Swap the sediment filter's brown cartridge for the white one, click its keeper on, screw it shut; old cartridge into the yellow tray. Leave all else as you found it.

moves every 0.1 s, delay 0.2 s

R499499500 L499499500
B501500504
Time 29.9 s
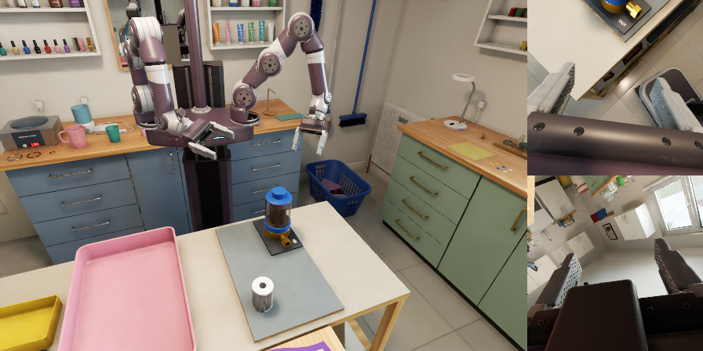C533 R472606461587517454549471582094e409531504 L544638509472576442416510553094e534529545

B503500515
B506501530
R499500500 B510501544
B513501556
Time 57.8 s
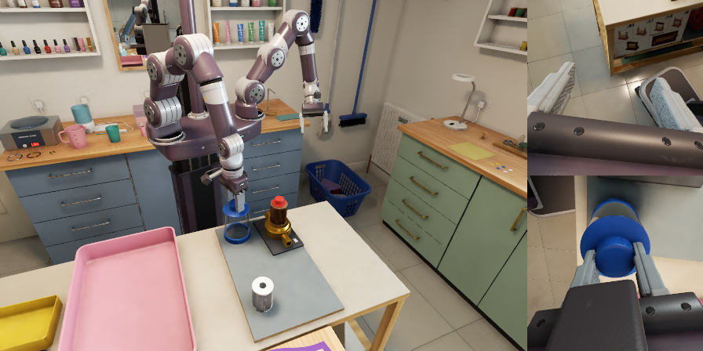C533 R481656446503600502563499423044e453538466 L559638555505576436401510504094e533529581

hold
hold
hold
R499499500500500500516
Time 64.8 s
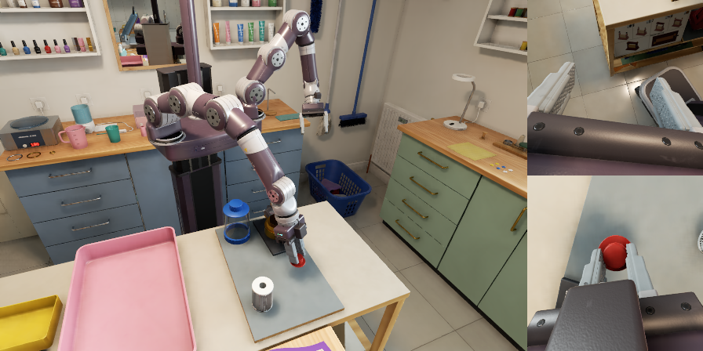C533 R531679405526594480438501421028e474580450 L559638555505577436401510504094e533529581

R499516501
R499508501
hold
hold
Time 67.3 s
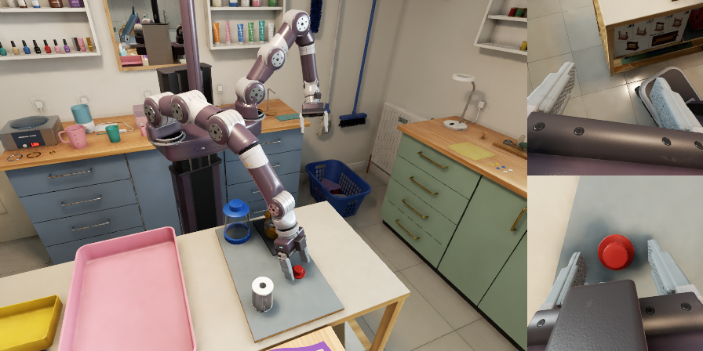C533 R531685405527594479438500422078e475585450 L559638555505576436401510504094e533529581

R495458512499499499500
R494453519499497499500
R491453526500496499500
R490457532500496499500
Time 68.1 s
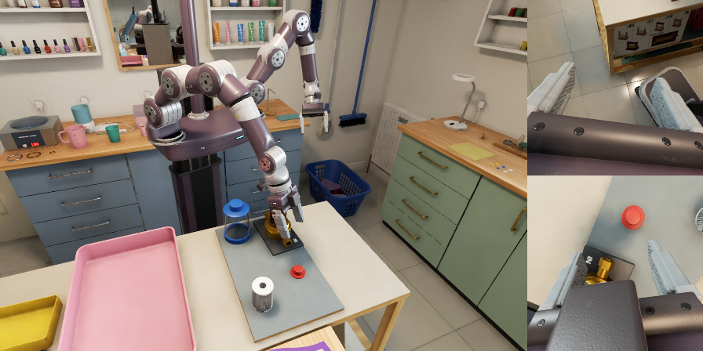C533 R526653424532592479445500417078e467550463 L559638555505576436401510504094e533529581

R487480542500493499500
R488492537500493499500
R491504529500495499500
R494518520500497500500
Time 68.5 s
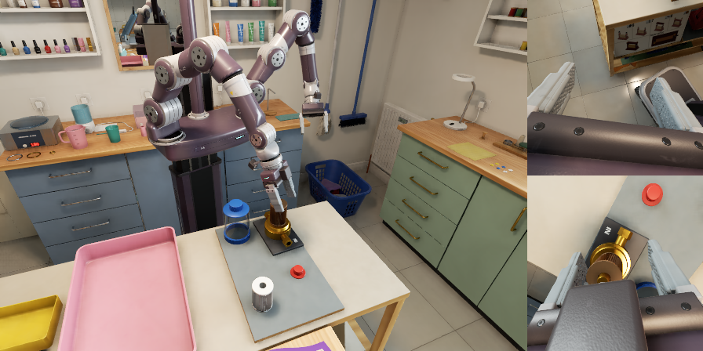C533 R521645441535592481453500412078e462538473 L559638555505576436401510504094e533529581

R496530511500498500500
R498534505
R498529502e508524497 Le500499500
R498519501e501518500 Le500500501
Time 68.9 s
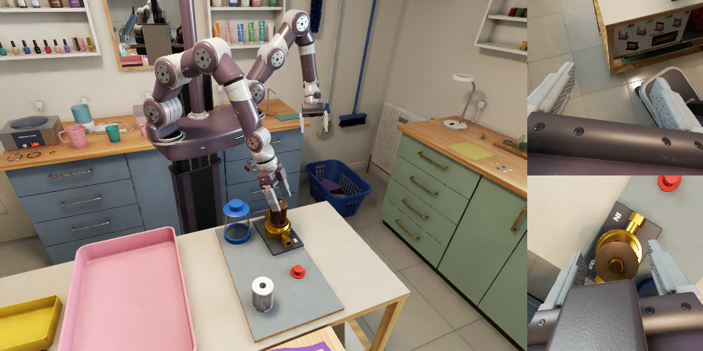C533 R520654446536592482455500411078e464541473 L559638555505576436401510504094e533529581

hold
R498501501
hold
hold
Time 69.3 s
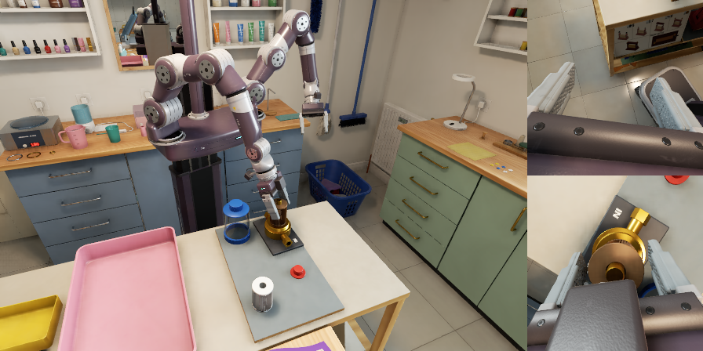C533 R520661446536592482455500411078e466549473 L559638555505576436401510504094e533529581

hold
hold
R499498499
hold
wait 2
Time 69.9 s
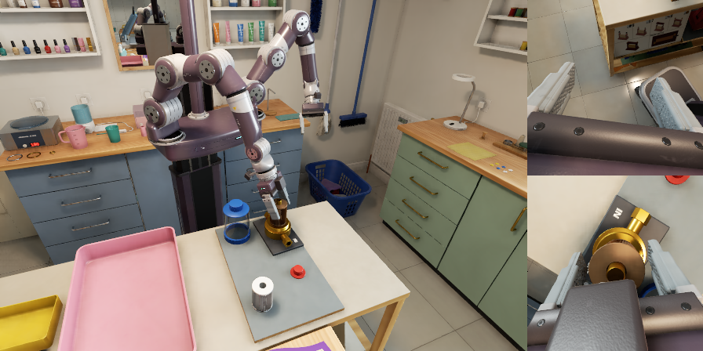C533 R520661446536592482455500411078e466549473 L559638555505576436401510504094e533529581

R499499500500500500477
hold
hold
hold
R498493500e494497503 Le500500501
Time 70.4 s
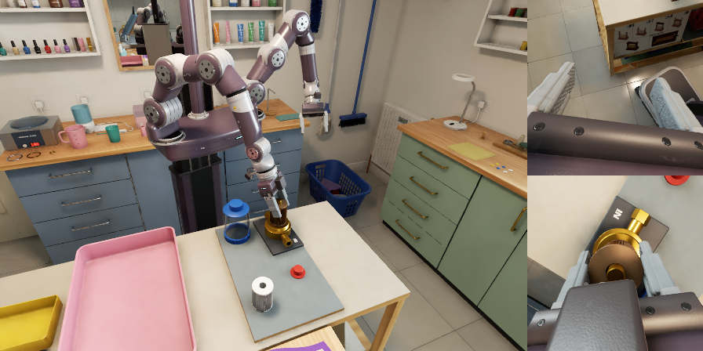C533 R520660446536592482455500411058e466549473 L559638555505576436401510504094e533529581

R497480500e489489506
R497465500
R498453500
R498450500
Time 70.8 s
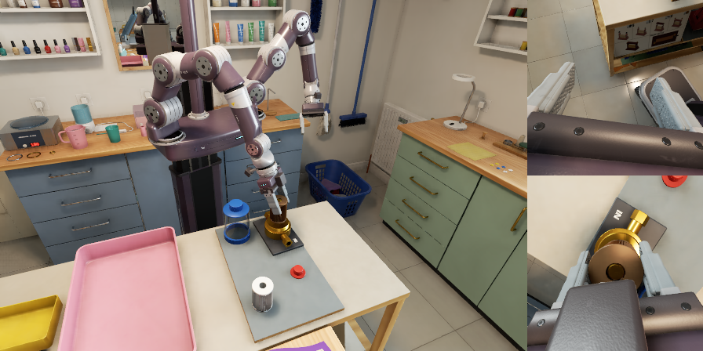C533 R520653446536592482455500411058e462544475 L559638555505576436401509504094e533529581

R498453499500501500500
R493461496500502500500
R485470493500503500500
R474480486500506500500
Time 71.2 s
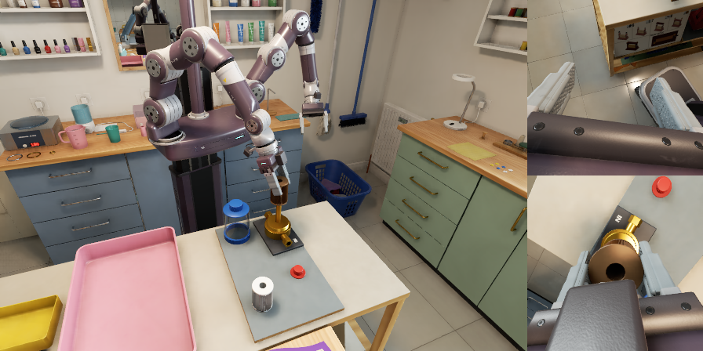C533 R518634446536592481454500411058e453533479 L559638555505576436401510504094e533529581

R461489479500509500500
R452496475500512500500
R448502474500514500500
R448506473500514500500
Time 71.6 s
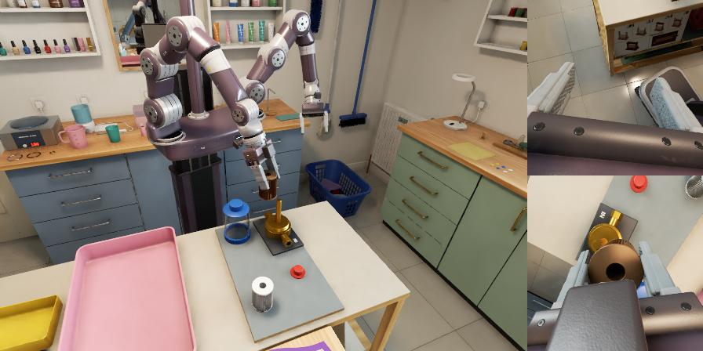C533 R504628438534591477444500417058e443527479 L559638555505576436401510504094e533529581

R448509473500515500500
R448510473500516501500
R447511473500516501500
R446510472500517500500
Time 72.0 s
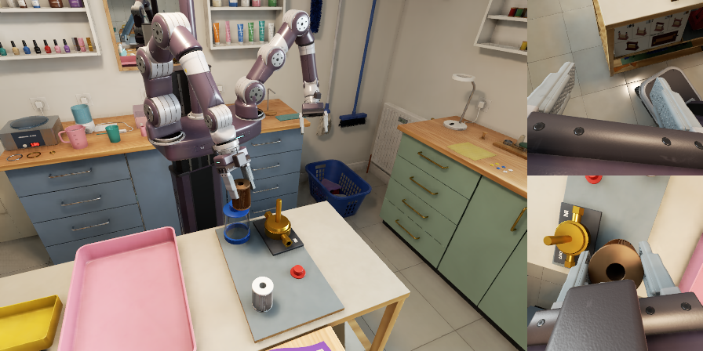C533 R483632427528591471428501431058e436526476 L559638555505576436401510504094e533529581

R445510471500517500500
R445511471500517501500
R445511472499518501500
R445511472499518501500
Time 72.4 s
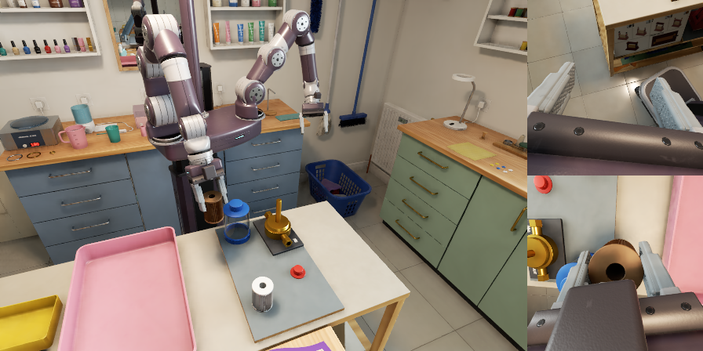C533 R462636416521592466413501450058e429528471 L559638555505576436401510504094e533529581

R444511472500517501500
R443511472500517500500
R443510472500517500500
R443510473500516500500
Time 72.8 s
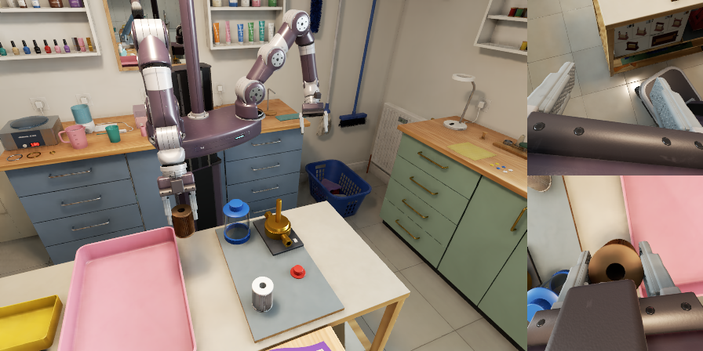C533 R441640405511592462404501473058e424530464 L559638555505576436401510504094e533529581

R443511474499516500500
R444511474499515500500
R444511474500515500500
R444511474500514501500
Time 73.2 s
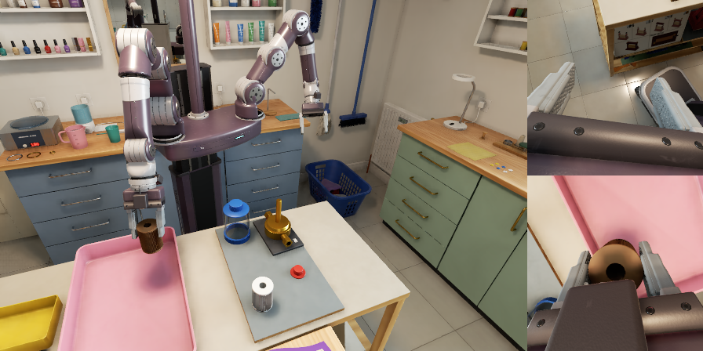C533 R420645393503592460400501495058e416536457 L559638555505576436401510504094e533529581

R445512475499513501500
R446511475499512501500
R446510474499512501500
R446510475500511500500
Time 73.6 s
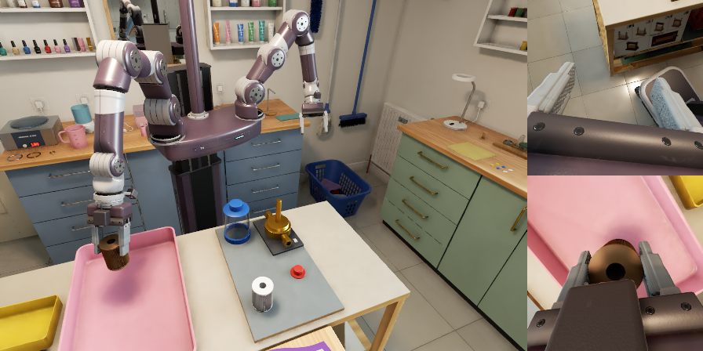C533 R398649382496592460401501513058e406542448 L559638555505576436401510504094e533529581

R447511475500510500500
R448511475499510501500
R448512475499510501500
R449514475499509501500
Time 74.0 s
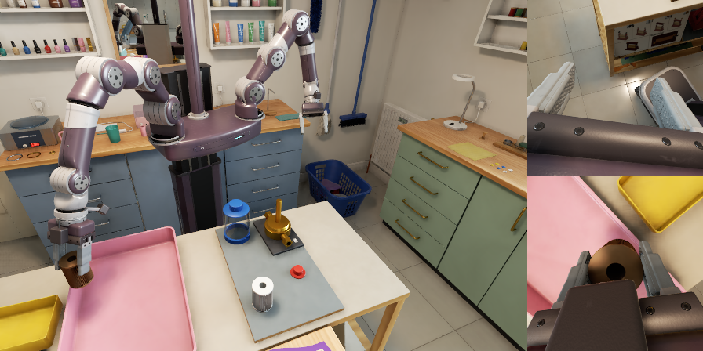C533 R376654372490592462404501528058e396551440 L559638555505576436401510504094e533529581

R451517476500507501500
R460519480500506501500
R472519487499504501500
R484515493499503501500
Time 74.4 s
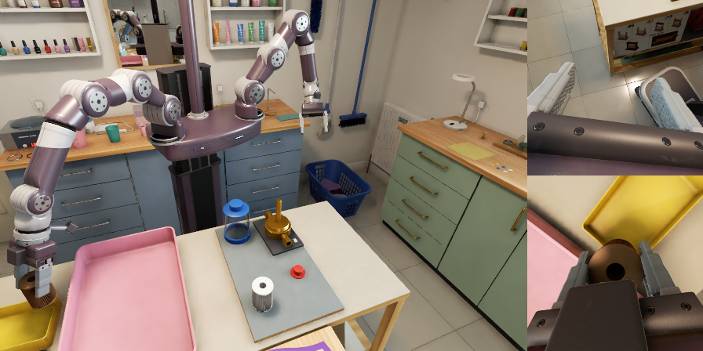C533 R357661362486592464407501538058e386565434 L559637555505576436401510504094e533529581

R494507498
R499501500499500500500
hold
hold
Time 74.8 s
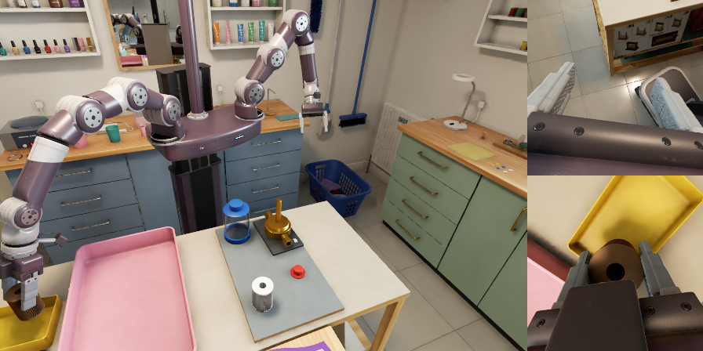C533 R353665360485592463408501540058e384571432 L559637554505577436401510504094e533529581

hold
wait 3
R501499501
hold
hold
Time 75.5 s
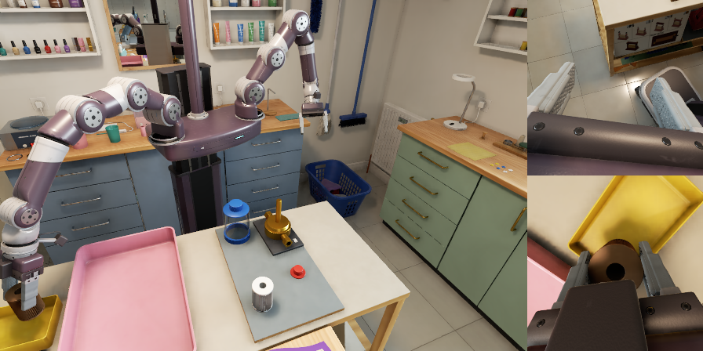C533 R353665360485592463408501540058e384571432 L559637555505577436401510504094e533529581

hold
R496503496
R492508492500501500500
R493514493
R496518497
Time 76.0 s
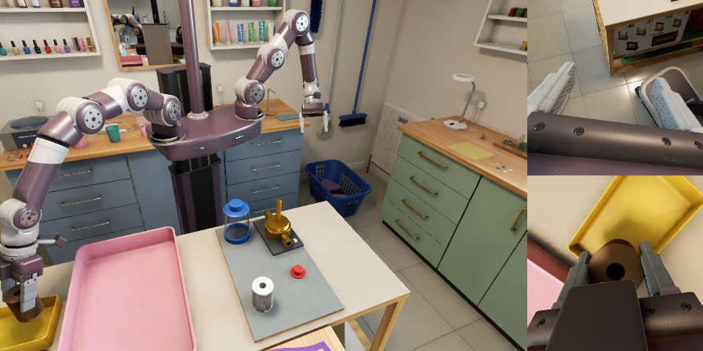C533 R352666359485592463408501540058e384572432 L559638555505576436401510504094e533529581

R499521500
R500520501
R500516501
R500510501
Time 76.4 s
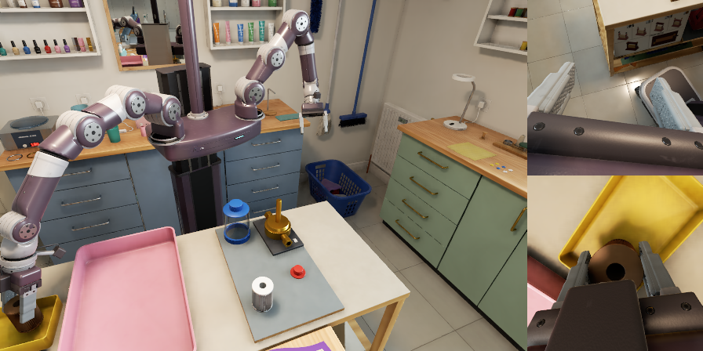C533 R351675357485592464409501541058e382580430 L559637554505577436401510504094e533529581

R500504501
hold
hold
R500501501500500500520
hold
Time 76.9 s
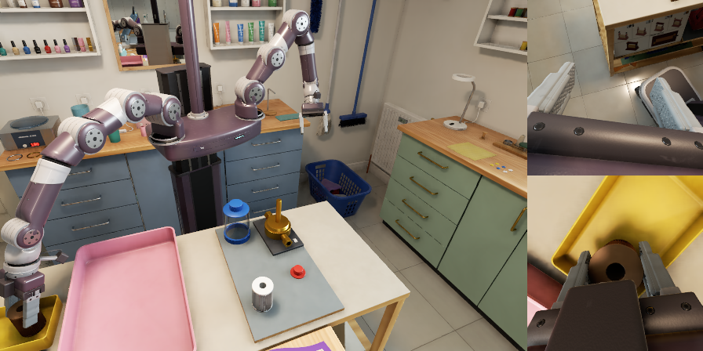C533 R351678357485592463409501541058e382584429 L559638555505576436401510504094e533529581

hold
hold
R500491501
R500479501
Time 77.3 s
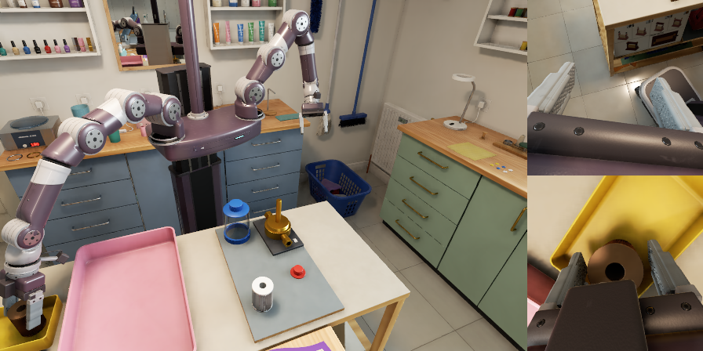C533 R351679357485592463409501541078e382585429 L559637554505577436401510504094e533529581

R503467501
R508460502500499500500
R518460504500497500500
R530465505500495500500
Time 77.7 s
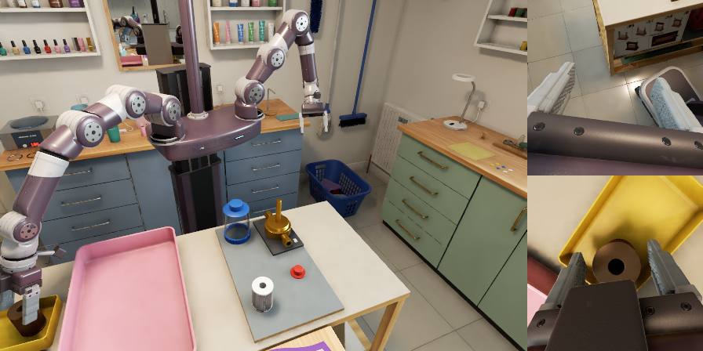C533 R351669357485592463409501540078e383574431 L559637554505577436401510504094e533529581

R543474506501492500500
R552483508501491500500
R556490509501490500500
R558496509501489500500
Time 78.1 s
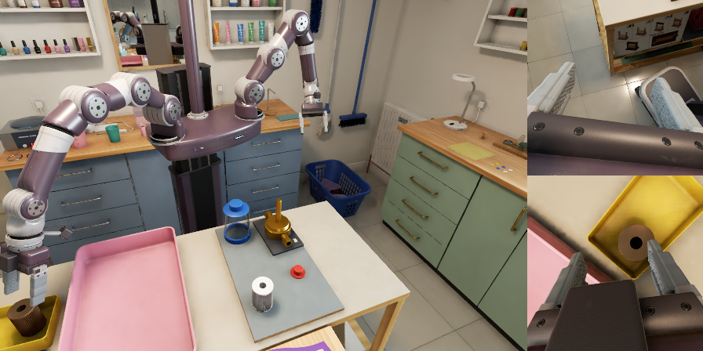C533 R365656359487592462405501533078e392560434 L559638555505577436401510504094e533529581

R559499509500488500500
R559501509500488499500
R558502509501488499500
R558502509501488499500
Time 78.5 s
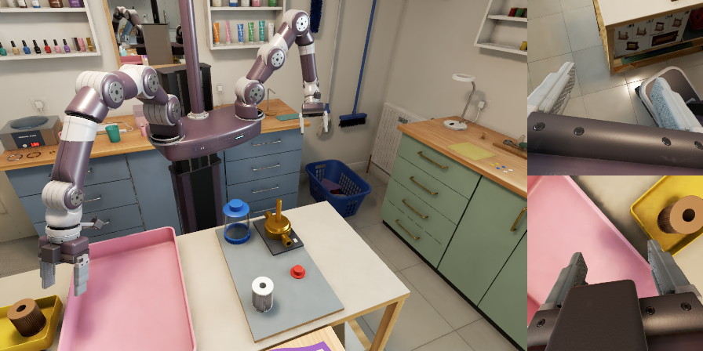C533 R389655363493591460402500518078e404554436 L559638555505577436401510504094e533529581

R559502509500487500500
R559502509500487500500
R559502510500487499500
R559501509500487499500
